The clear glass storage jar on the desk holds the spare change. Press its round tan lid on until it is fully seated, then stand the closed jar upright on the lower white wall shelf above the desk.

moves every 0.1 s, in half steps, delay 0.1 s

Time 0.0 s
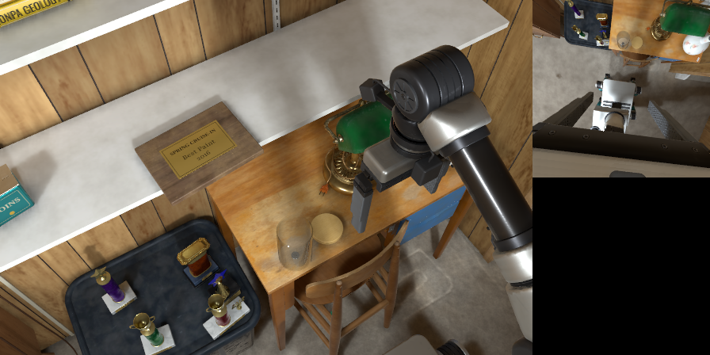C557 R543682353500600500587500548128e580653286

hold
R500510504501498502500
R499528513504496505500
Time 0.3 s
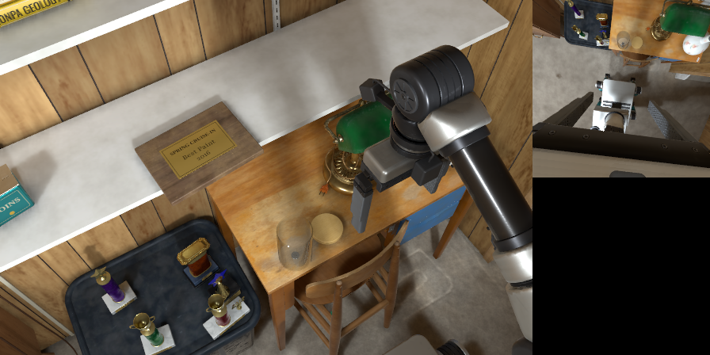C557 R543682353500600500587500549128e580653286

R497556528506494508500
R495582542510490513500
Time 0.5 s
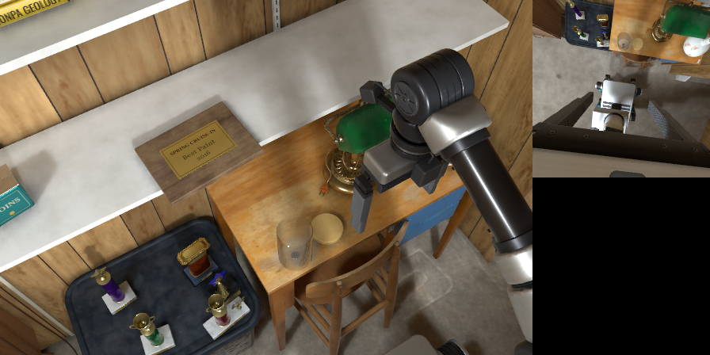C557 R543686355498600502586501550128e581653284

R493602553512486517500
R493614558515484519500
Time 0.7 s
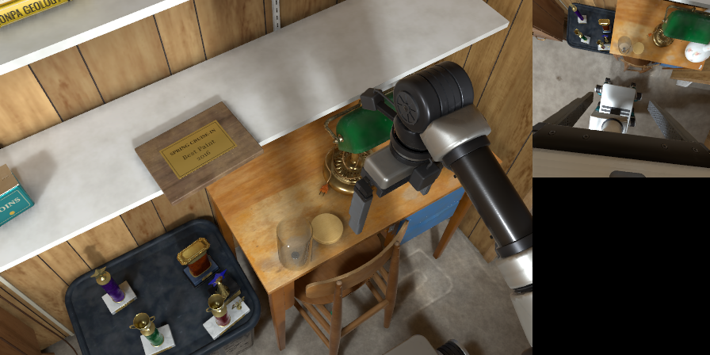C557 R542694360493600504584504553128e582653281

R494620560516484521500
R492622561518484520500
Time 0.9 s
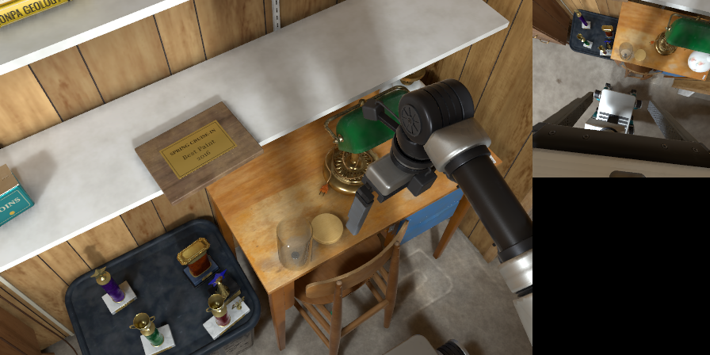C557 R542704365487599508581506558128e583653279

R492620561518484520500
R492620561518484520500
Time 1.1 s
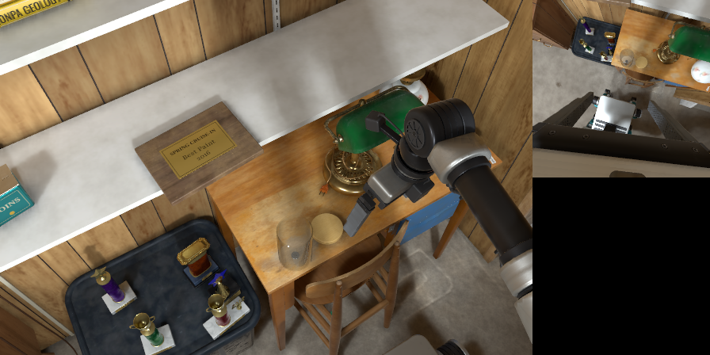C557 R541712369482598511579508561128e583653279

R492620561516484521500
R495622562516484521500
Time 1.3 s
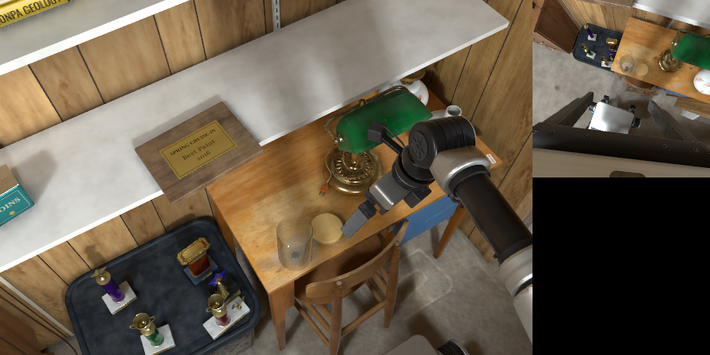C557 R540723374475596514575510565128e584653279

R495620562516486521500
R494620560518486520500
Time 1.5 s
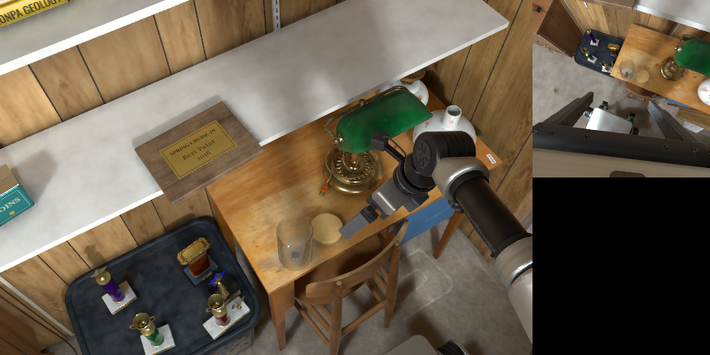C557 R540733379469593517571511569128e583653281

R492620561518484520500
R492620561518484520500
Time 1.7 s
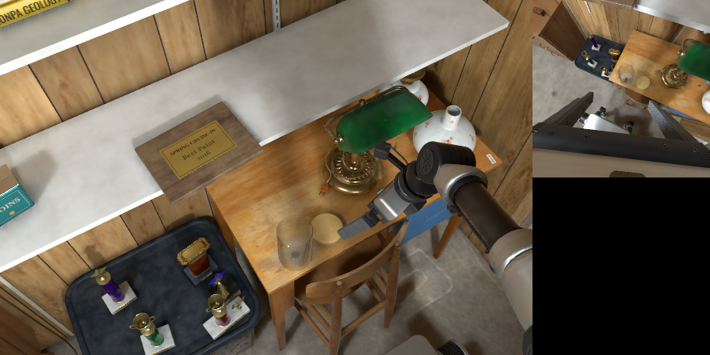C557 R539746385460590520566513574128e582654289

R492620561518484520500
R494620560518486520500
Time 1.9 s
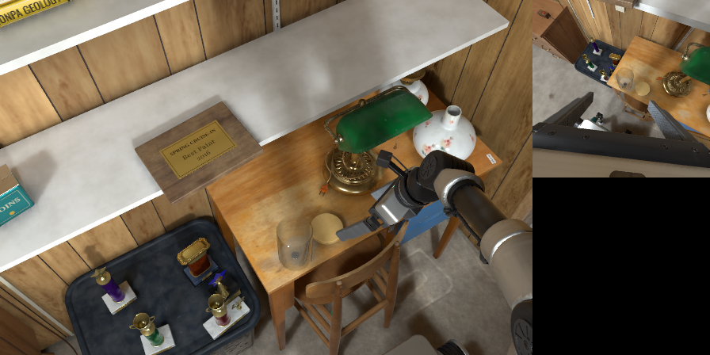C557 R538756390454586522562513578128e580655297

R494620560516486521500
R495620562515484519500
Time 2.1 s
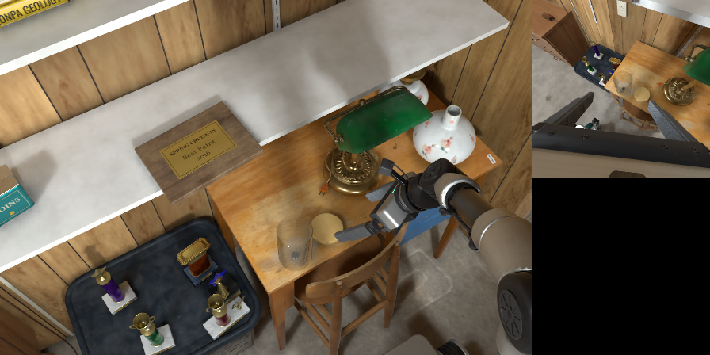C557 R538764394449583524559513580128e579656301

R492620561516484521500
R492618561518484520500
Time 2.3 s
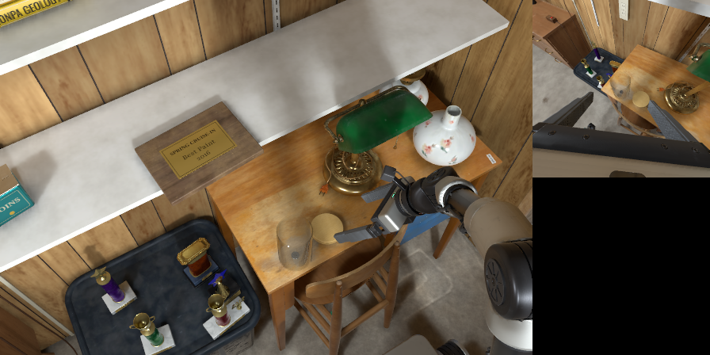C557 R537777400442578524552513584128e578661319

R492618561518486520500
R494618560518486520500
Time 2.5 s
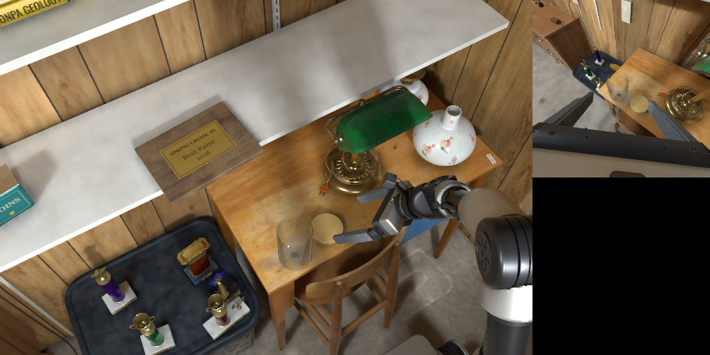C557 R537787405436573525548512587128e580668331

R492618561516484521500
R492618561517484523500
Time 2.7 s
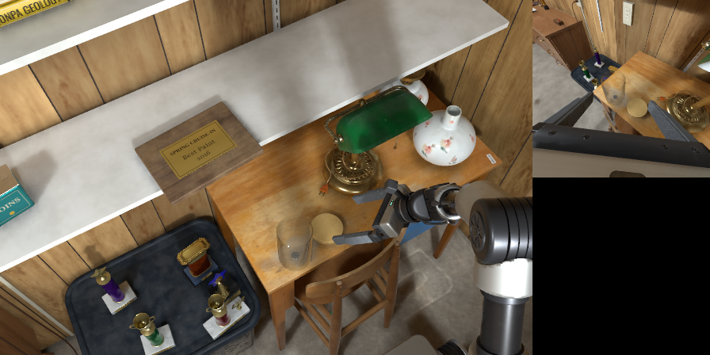C557 R536795409433569525544511589128e582672337

R491616559517484523500
R493616558518486520500
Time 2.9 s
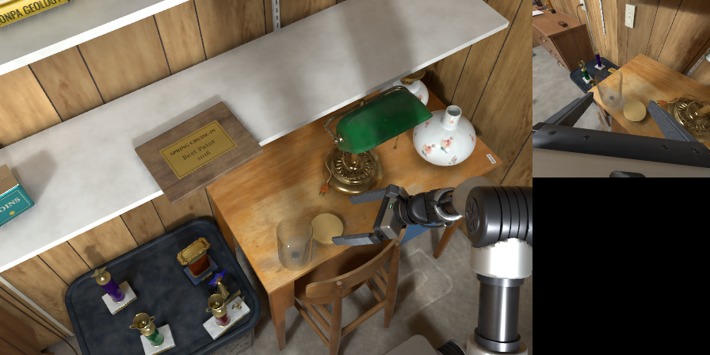C557 R536805414427564525539509592128e585682348

R494610555518486520500
R494602551515488519500
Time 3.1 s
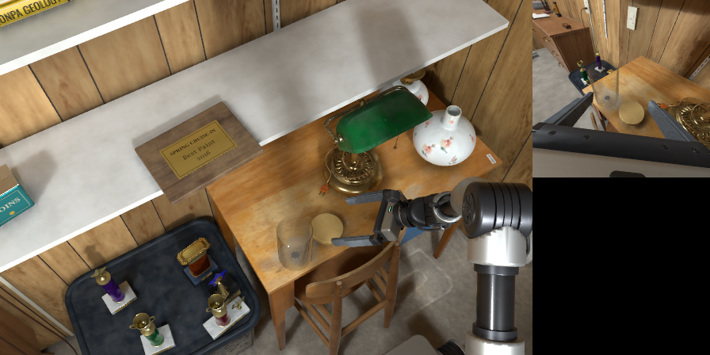C557 R535815419422558524534507594128e589694357

R494590544514488518500
R494578540511490515500
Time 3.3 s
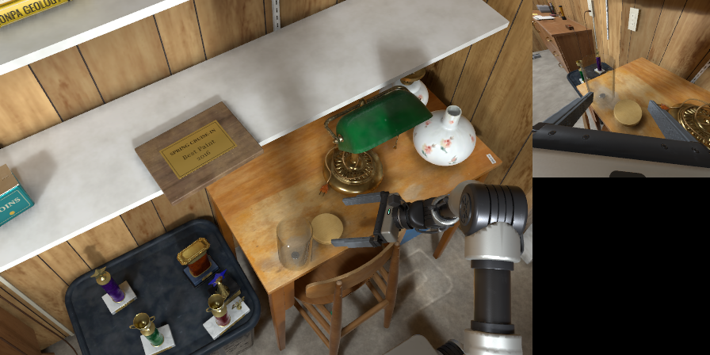C557 R535824423418552523530505595128e592706363

R495566533509492511500
R497556528509494509500
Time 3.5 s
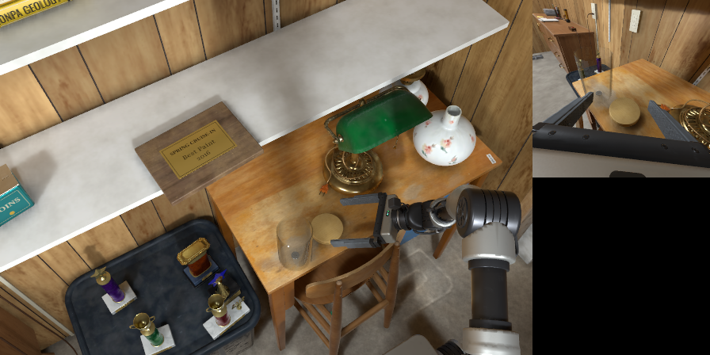C557 R534832427415548521526503597128e594721369

R499546522508496507500
R499536518505496506500
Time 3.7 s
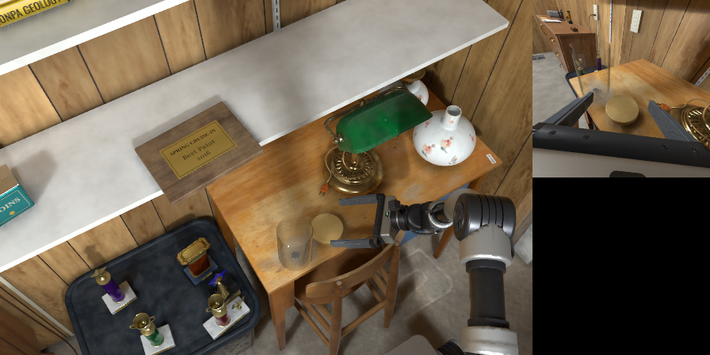C557 R534836429413545521524501597128e595728370

R499526513504498505500
R498518510502498504500
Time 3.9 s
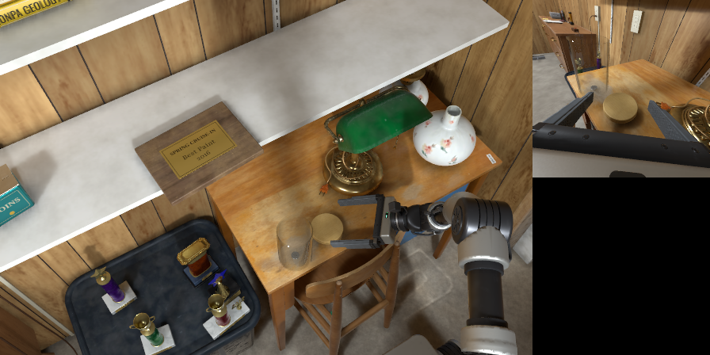C557 R534838430412544521523501597128e595731370

hold
hold
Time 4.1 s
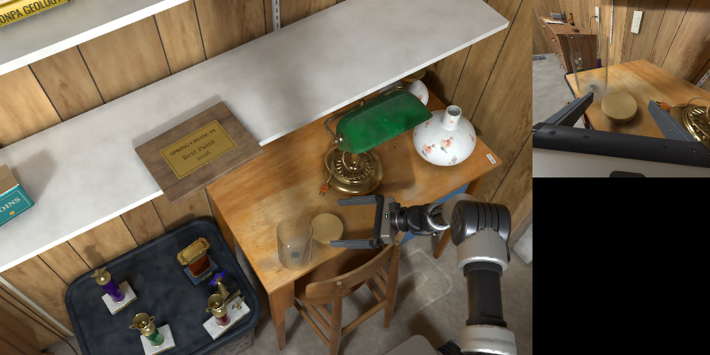C557 R534840431412542520522500597128e596735371

hold
hold
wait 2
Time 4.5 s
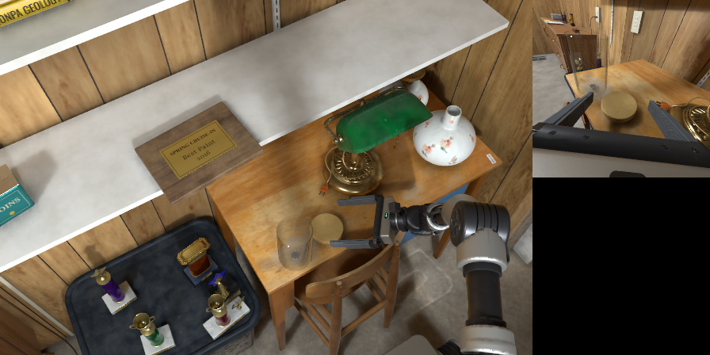C557 R534840431412542520523500597128e596735371

hold
R490508502502500499488
R478516505
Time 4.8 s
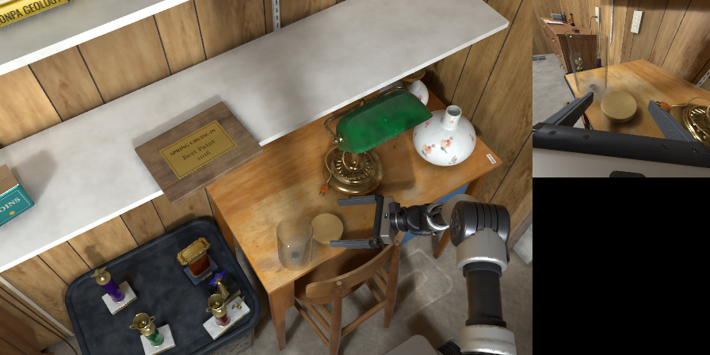C557 R534840431412542520523500597126e596735371

R466526507
R462528508
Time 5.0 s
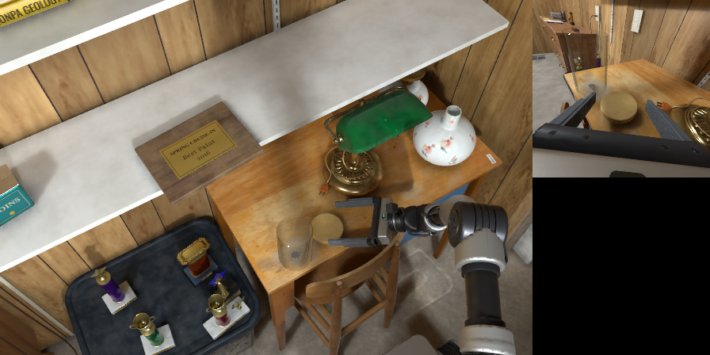C557 R531842432412543520522500597116e594737371

R466528507
R469526505
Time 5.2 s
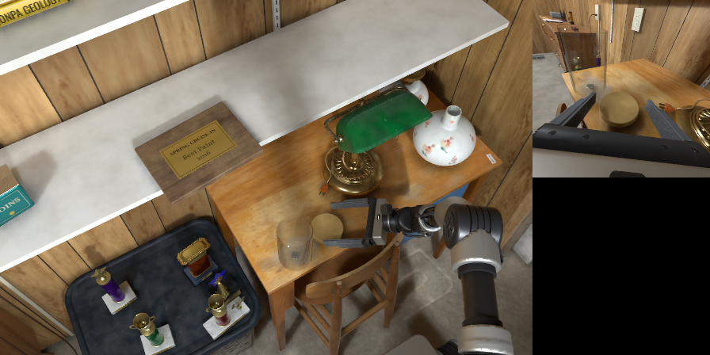C557 R528845432412542520522500597116e592740371

R478522505
R484520503
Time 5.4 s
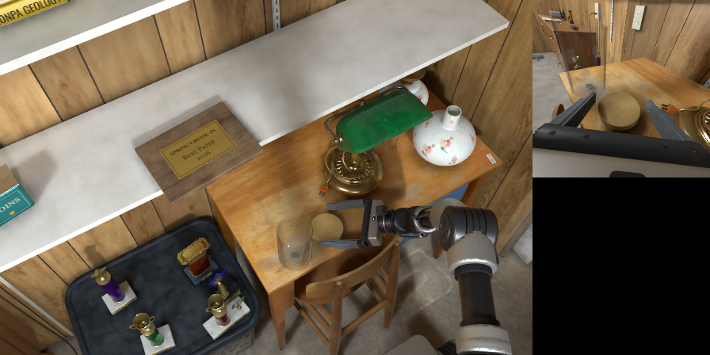C557 R525847432412543520522500597116e591742372

R491514504
R494512501
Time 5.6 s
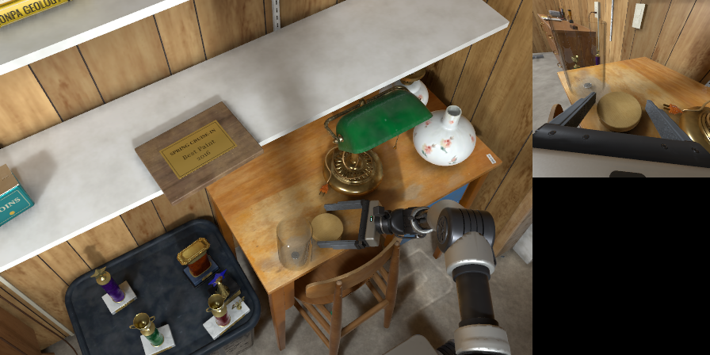C557 R524848433412543520522500597116e591743372

hold
hold
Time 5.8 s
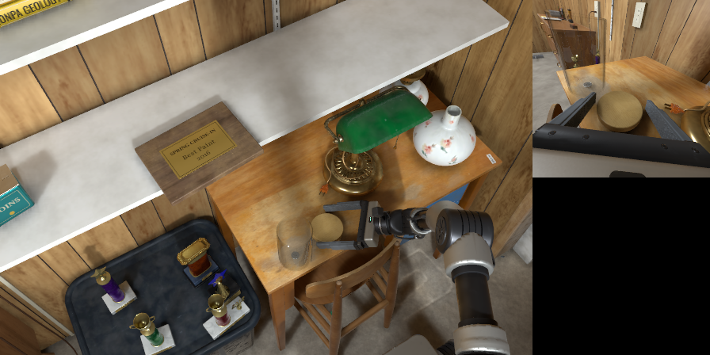C557 R524849433412543520522500597116e590744372

hold
R500500500500500500460
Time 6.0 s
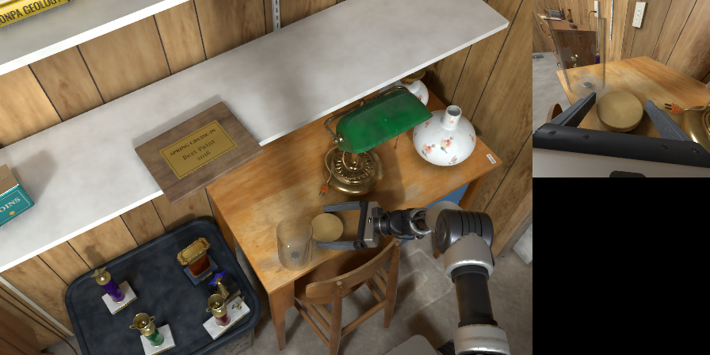C557 R524849433412543521523500597116e590744372

R500500500500500500460
R500500500500500500460
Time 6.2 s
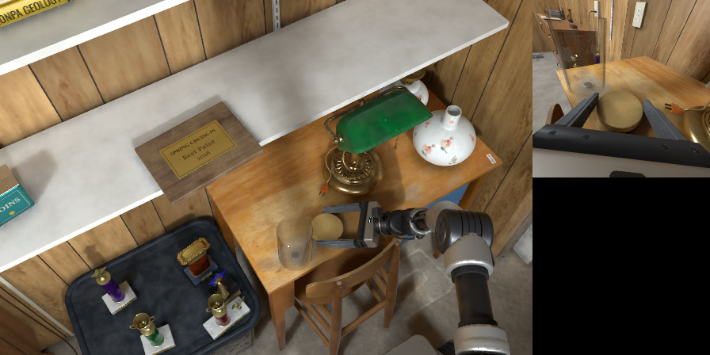C557 R524849433412543521523500597099e590744372

R500500500500500500490
R500500500500500500490
R500500500500500500490
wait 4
R501482497
R504462494
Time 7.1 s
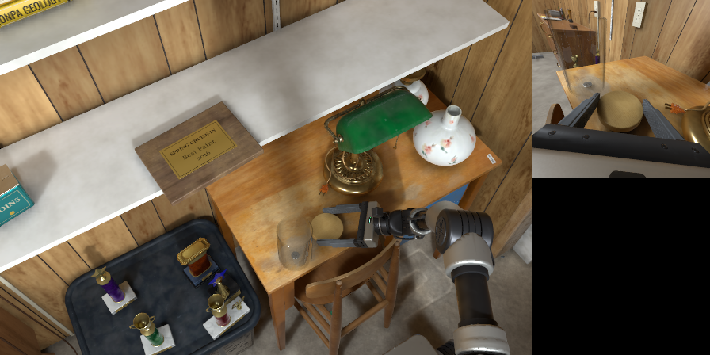C557 R524849433412543520523500597099e590744372

R507432490
R509410485
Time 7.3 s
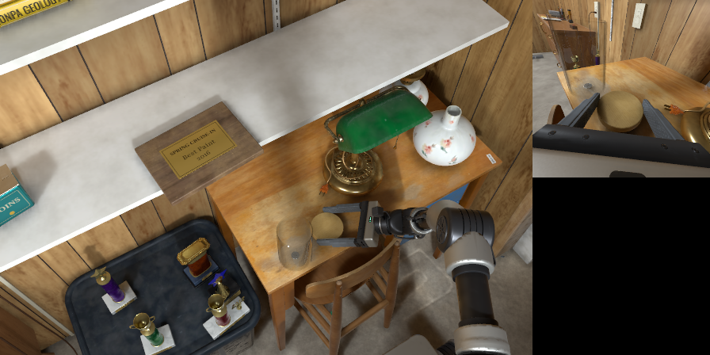C557 R524845432412543521523499597099e591738372

R512390482e502392486
R513380479
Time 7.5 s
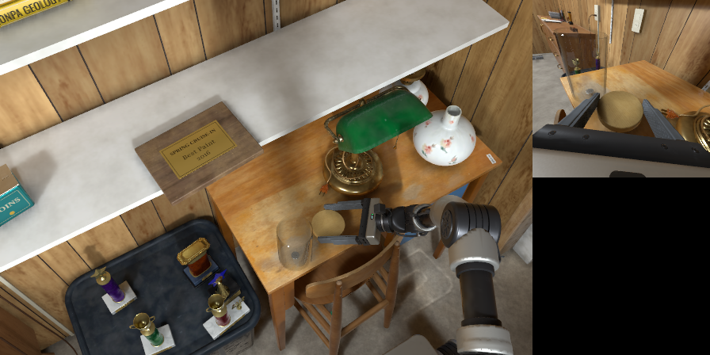C557 R525837431412543521523499597099e592729370

R513376479
R510374478
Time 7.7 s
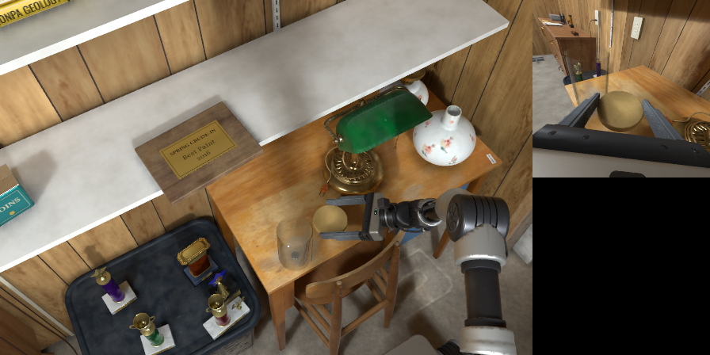C557 R526830430412543521523499597099e592724369

R506376475
R493382470
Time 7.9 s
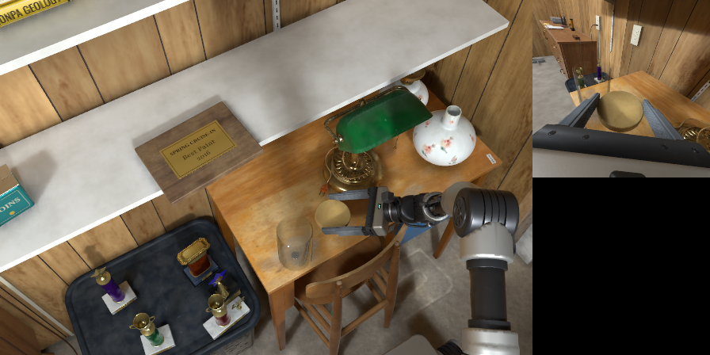C557 R527816428412543521523499597099e593709364

R464406464
R434436460
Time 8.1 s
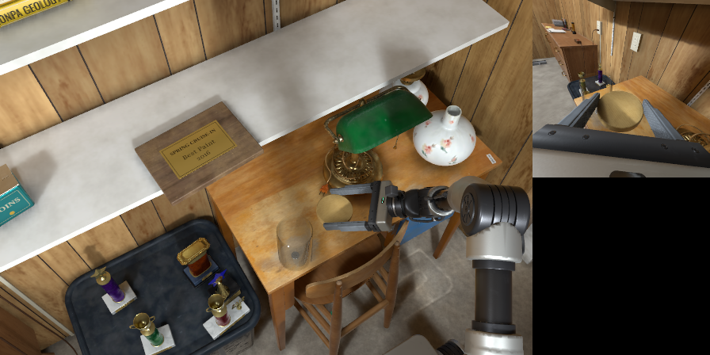C557 R527806425412543521523499597099e592700360

R415474457
R415500461
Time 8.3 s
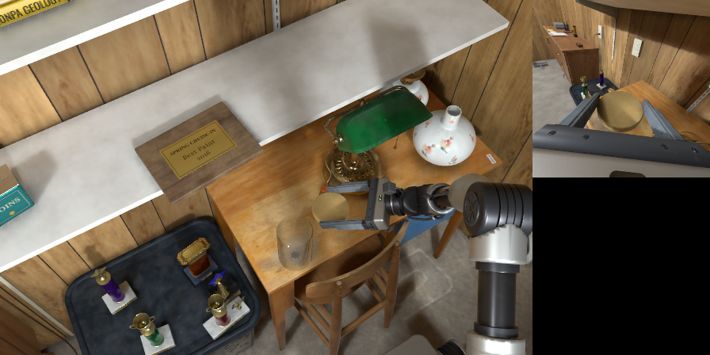C557 R522802422412543521523500597099e591698359

R424514466
R431516474
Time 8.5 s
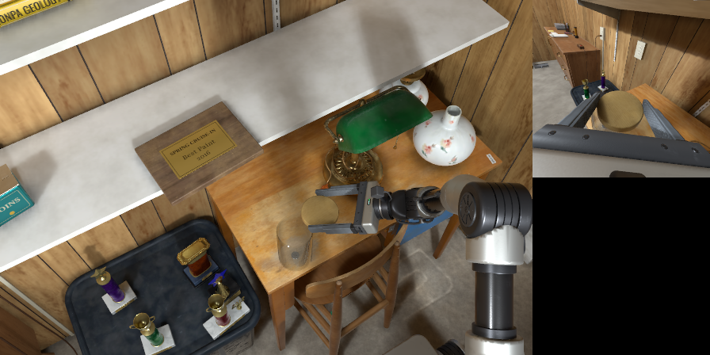C557 R513801418412543521523500597099e587696359

R444516477
R452512482
